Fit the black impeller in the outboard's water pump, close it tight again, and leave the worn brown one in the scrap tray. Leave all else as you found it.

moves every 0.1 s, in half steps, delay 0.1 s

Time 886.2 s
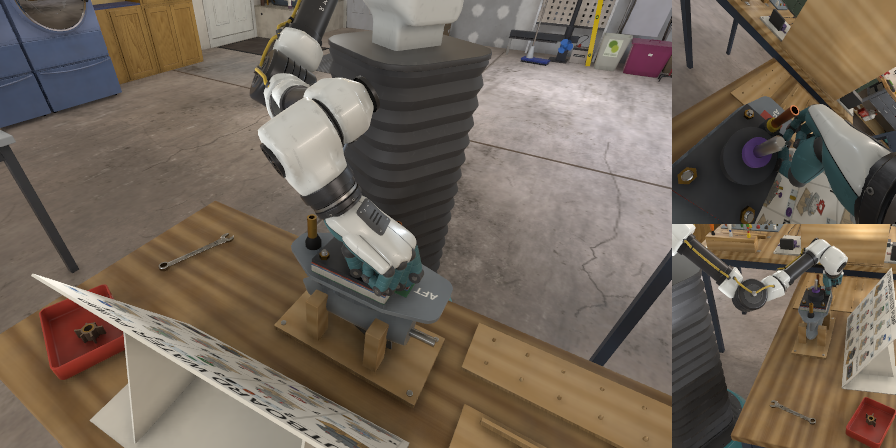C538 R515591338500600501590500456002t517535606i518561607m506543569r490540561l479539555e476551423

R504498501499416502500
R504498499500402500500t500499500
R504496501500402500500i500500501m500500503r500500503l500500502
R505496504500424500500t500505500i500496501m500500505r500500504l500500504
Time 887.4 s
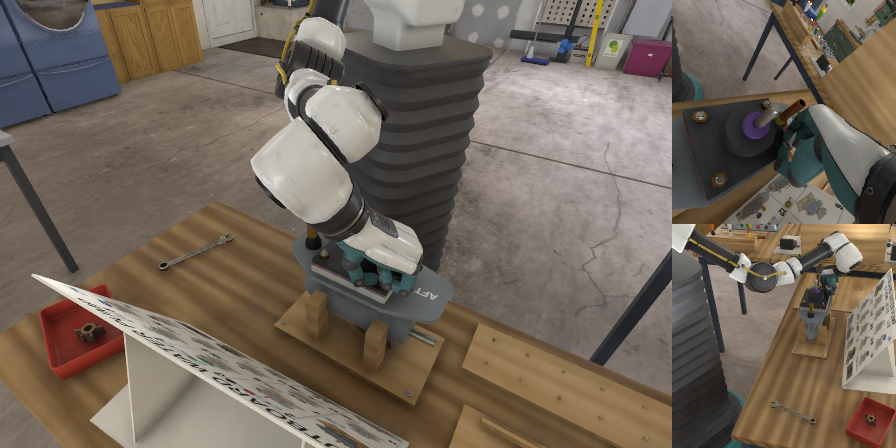C538 R515591338499600501600501496000t518535606i518559607m506543571r490540563l479539557e482547416

R499494504498576499500t500504498i501495498m500500501r500501500l501500500
R501494504500536500500t500498500i500501500r500500502l500500502
R501496503500476500500t500496500i500503499
R502498501500430500500t501496501l500500501
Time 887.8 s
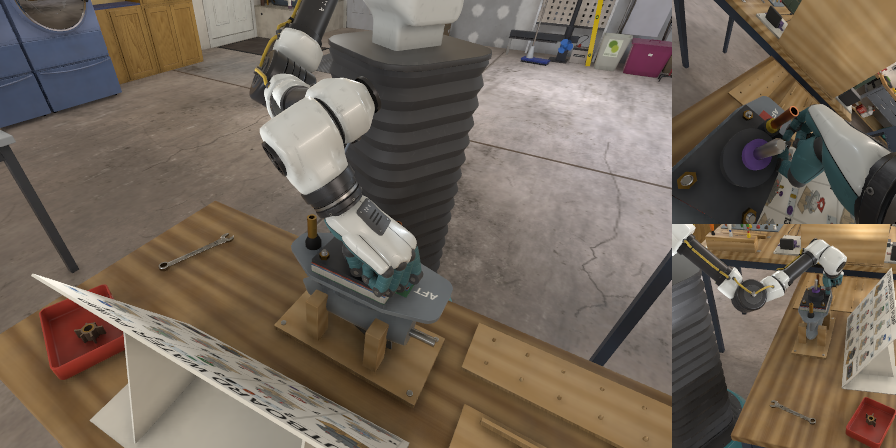C538 R515591338500600501590500457001t517535606i518560608m506543571r490540563l479540556e476551424

R504496499498404499500t500498500
R506496502500402500500
R505496504500414500500
R504494506500446500500
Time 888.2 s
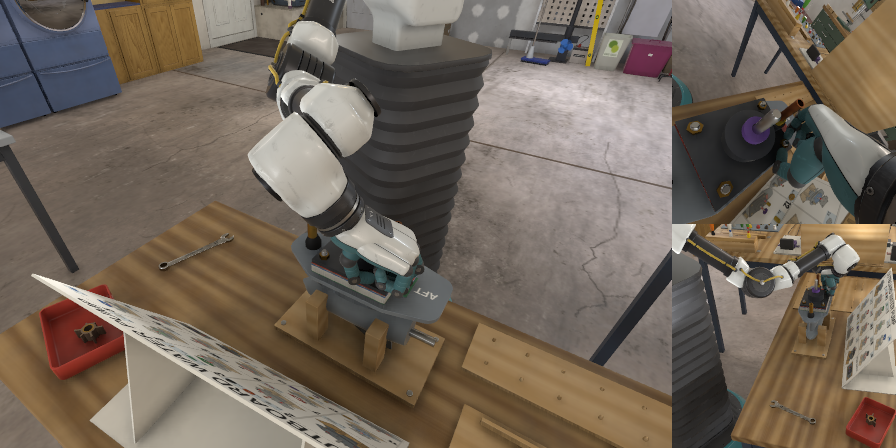C538 R515591338500600500599500514006t518532606i518562607m506543572r490540564l479540557e491542409

hold
Ri500501501m500500501
hold
Rt500501501i500499501m500500502r500500502l500499502
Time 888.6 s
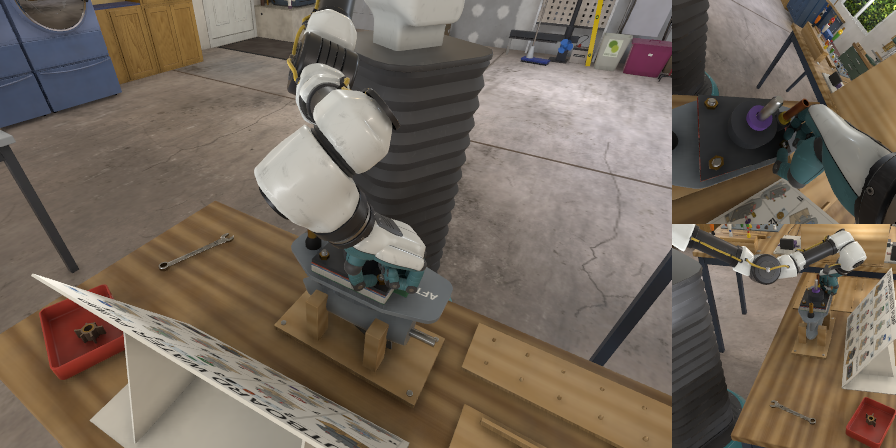C538 R515591338500600500595500530006t518532606i518563607m506543572r490540564l479540557e494540406

R501496503500498500500t500505500i500495500
R503496503500496500500i500495500r500500502l500500502
Rt500501500i500495500
R501496503500502500500t501502498i501497498
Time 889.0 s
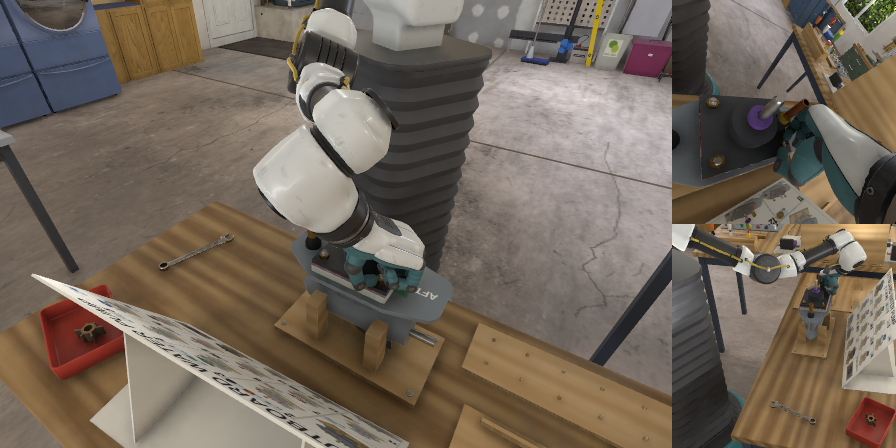C538 R515591338500600501595500532002t517534607i518560608m506543574r490540566l479539560e495539406

R499498502499526502500t501509495i502492495m500500498r500500498l500500498
R497498501499558502500t502515492i503488492m500500497r500500497l501500497
R497496503497584501500i502487492m500500497r500500497
R496496505498598499500t501514492i501486492m500500497r500500497l501501497
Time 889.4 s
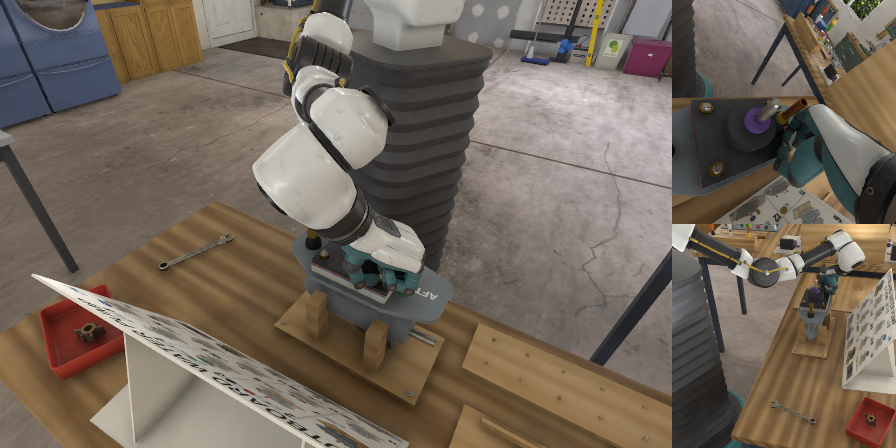C538 R515591338499600501600501510000t518536606i522558607m506543571r490540564l479539558e486545413

R500494506499600497500t501511495i497489494l500500498
R501494504499572497500t502503499i498496498m500500501r500500501l500500501
R502494501498530499500t502498500i503501500
R503496499500470500500t502496501i503503499
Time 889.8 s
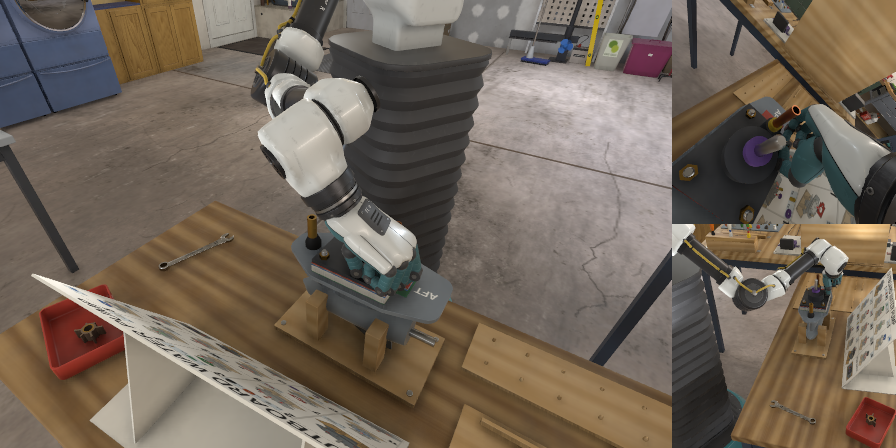C538 R515591339500600500590500457000t516536606i521559608m506543570r491540563l479539557e475551424

R503498499499426502500t501496501i501503499
R504496501500404500500
R506496502500402500500t500500499i499502500
R505496504500416500500t500505500i496497501m500500503r500500503l500500502
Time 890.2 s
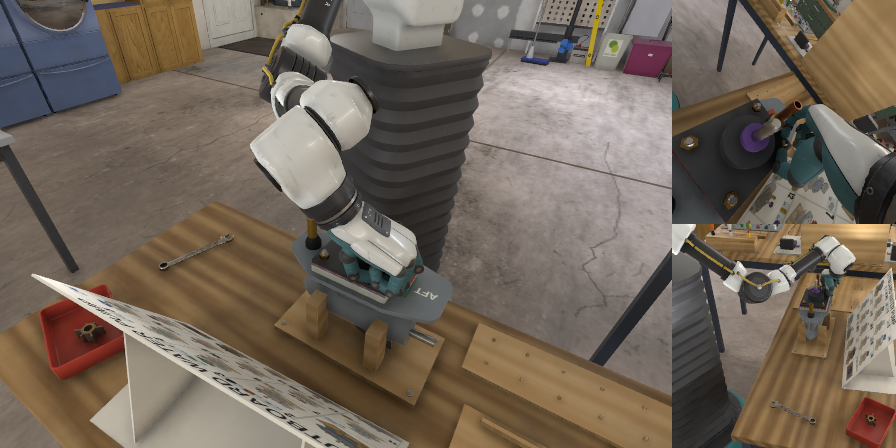C538 R515591338500600500600500500006t518532607i523562607m506543571r491540563l479539557e487544412

R504494506500444500500i496496501
hold
Rt500503498i499497498r500501500
R499498504500514500500t500509494i501492494m500500498r500500497l500500498
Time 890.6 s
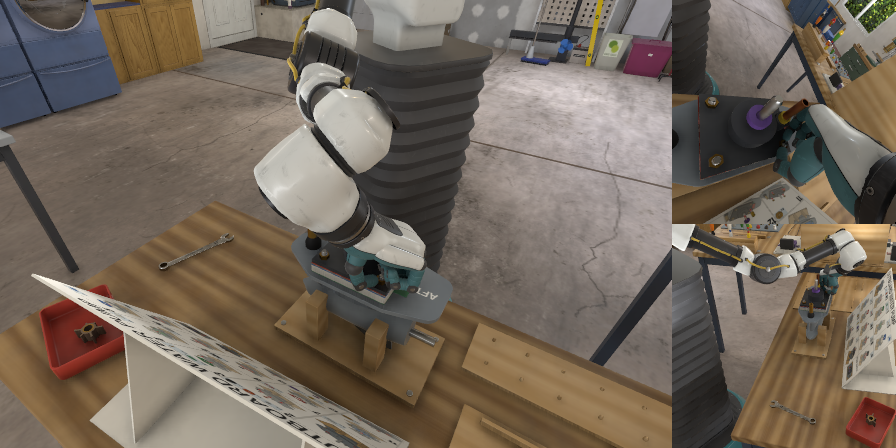C538 R515591338500600500595500532003t518534607i519560609m506543574r491540566l479539559e494539406

R499498502500546500500t501514491i502487491m500500497
R497498501499576502500m500500497r500500497l501500497
R497496503499594502500t502514492i503487493m500500497r500500497
R499494504498602499500t502513493
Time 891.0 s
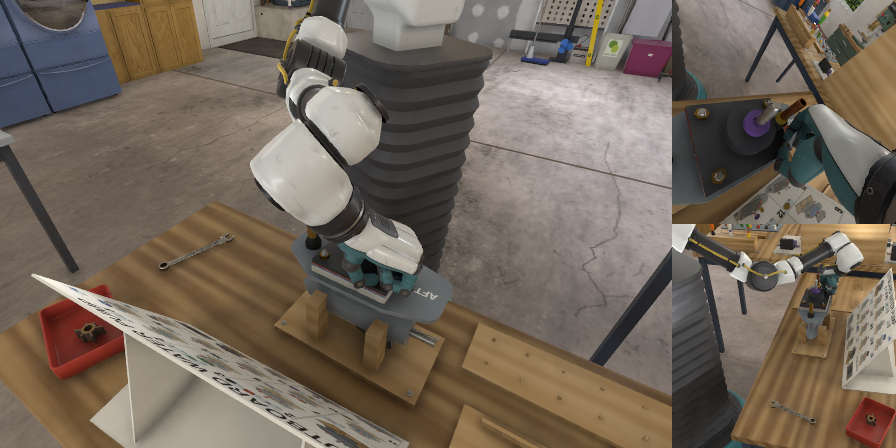C538 R515591338499600500600501500000t517536605i518559607m506543571r491540563l479539557e483547415

R499494504499584497500t501506497i501494497m500500499r500500499
R501494504499548497500t500499500i499500500m500500502r500500502l499500501
R502496505500492500500t500497501i499502500m500500502
R503496503499442502500t500497500i499502500l500500501
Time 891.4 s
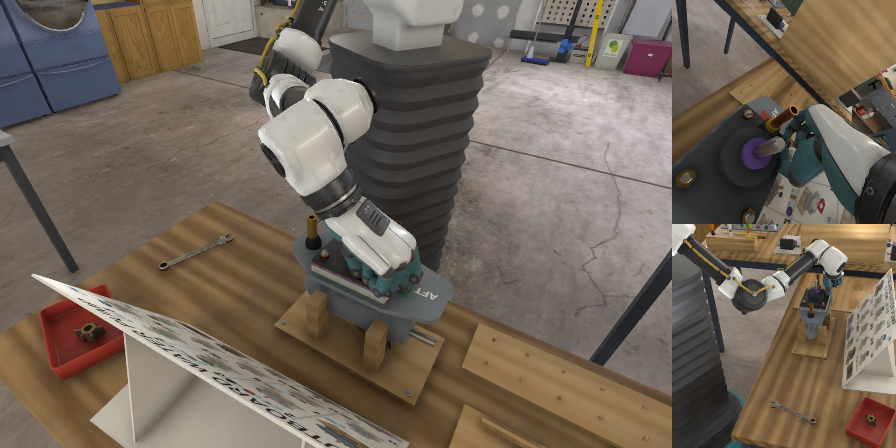C538 R515591338501600500590499456002t517535606i518560607m506543570r491540563l479539556e476551423

R502498501499410502500
R503496499500402500500
R504496501500406500500t501503500i500501500m500500503r499500503l500500503
R505494504500432500500t501504501
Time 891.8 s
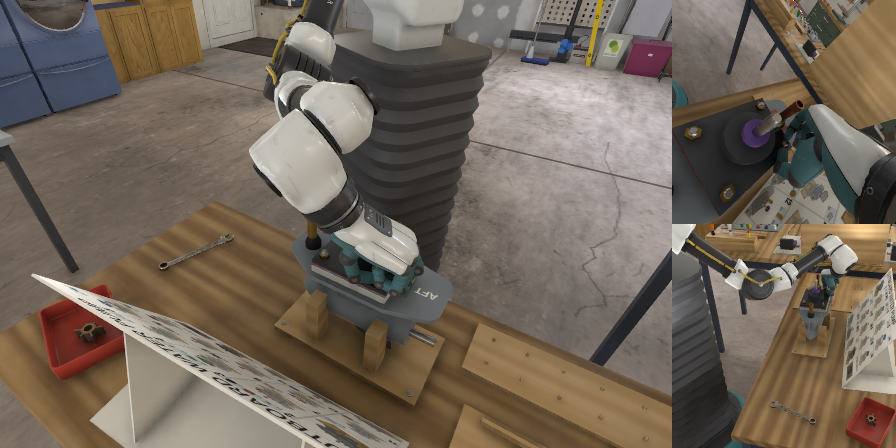C538 R515591338500600500600500502005t517532606i518562607m506543571r491540563l479539557e485545413

R504494508500464500500
Rt500499499i500499500
R500496506500504500500t501504497i501495498m500501499r500501498l500500499
R499498502499534502500t501510494i502490495m500500497r500500497l501500497
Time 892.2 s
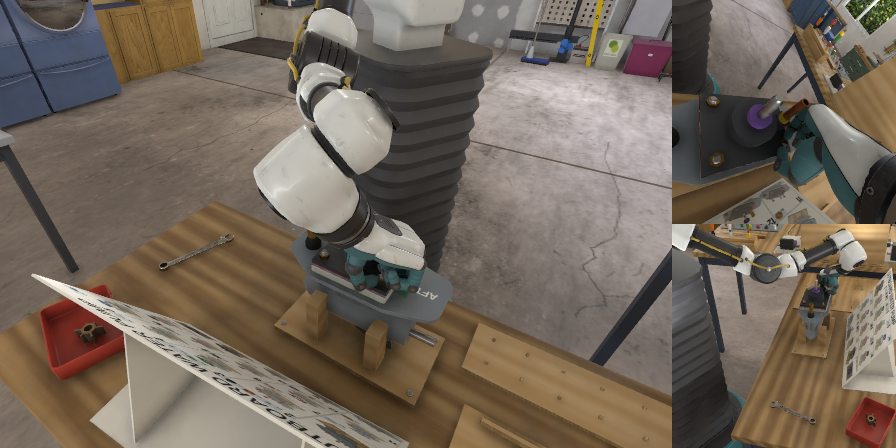C538 R515591338500600500595500532004t517534606i518562607m506543574r490540566l478539560e494539406

R499498502499566502500t502514492i503487493m500500497r500500497
R497498503499590502500i502488494m500500497r500500497l501501497
R498496506500600500500t501513493m500500497r500500497
R500496506499594497500t500509496i500492496m500500498r500500499l500500499
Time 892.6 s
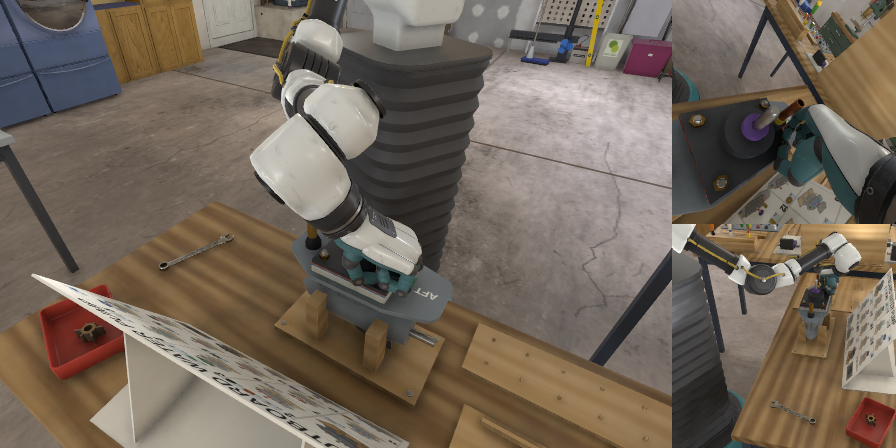C538 R515591338499600501600501491001t518536605i519560607m506543570r490540562l479540556e481548418

R501496504499564497500t500502499i501498499m500500501r500500501l500499501
R501496503499518497500t501498500i501501500m500500502r500500502
R504498501500462500500t501497500i501501499
R504498499499420502500
